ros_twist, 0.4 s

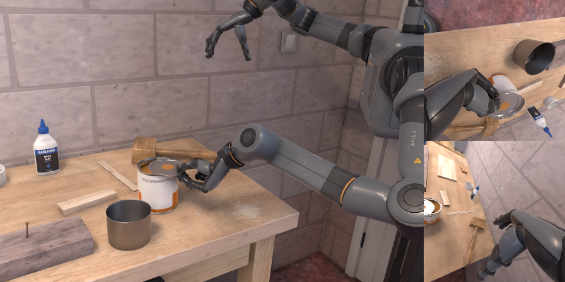R 534 -56 370, 0 0 -100, 100 0 0, 96, tips 17 -13 122, 29 106 123, 6 107 125, -18 107 121. L 574 256 119, 97 -24 -7, 6 -5 100, 0, tips 17 -39 123, 24 -53 124, 6 -53 124, -14 -43 57. Camera 309 1091 551, 21 -91 -37, -97 -24 5

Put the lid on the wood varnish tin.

right_twist: {linear: {x: 0.000, y: 0.000, z: 0.000}, angular: {x: 0.00, y: 0.00, z: 0.00}}
right_gripper: {position: 0.096}
right_thumb: {thumb_x: 0.000, thumb_y: 0.000, thumb_z: 0.000}
right_index: {index_x: 0.000, index_y: 0.000, index_z: 0.000}
right_middle: {middle_x: 0.000, middle_y: 0.000, middle_z: 0.000}
right_ring: {ring_x: 0.000, ring_y: 0.000, ring_z: 0.000}
left_twist: {linear: {x: 0.000, y: -0.003, z: -0.003}, angular: {x: 0.00, y: 0.00, z: 0.00}}
left_gripper: {position: 0.000}
left_thumb: {thumb_x: -0.008, thumb_y: 0.056, thumb_z: 0.022}
left_index: {index_x: 0.003, index_y: -0.036, index_z: 0.015}
left_middle: {middle_x: 0.000, middle_y: -0.026, middle_z: 0.011}
left_ring: {ring_x: 0.000, ring_y: 0.000, ring_z: 0.000}
